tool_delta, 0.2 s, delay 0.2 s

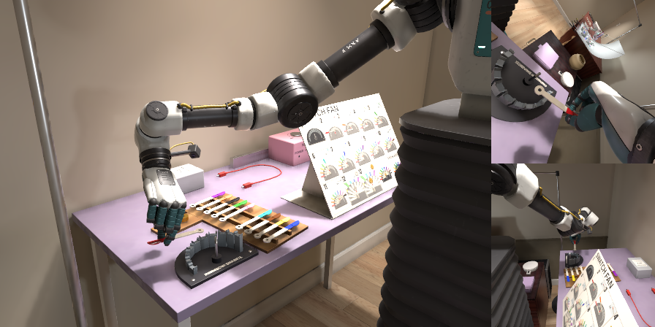R -171 418 718, -21 96 -21, 60 -4 -80, 1, tips 15 36 125, 16 59 126, 6 44 71, -10 40 63, -22 39 57. Base. Camera 508, 0 34 94, 100 1 0

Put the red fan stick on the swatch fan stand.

R503505500497501491499t501504499i501496499m500500500r500500501l500500500 B500500500
